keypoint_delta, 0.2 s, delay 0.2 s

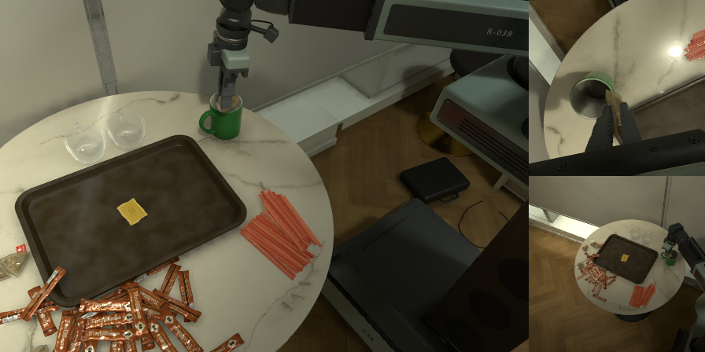R -35 658 796, -8 100 -4, 34 -1 -94, 13. Camera 794, 6 75 65, 100 -8 0

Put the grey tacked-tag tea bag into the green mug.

R489501534520500505515500513
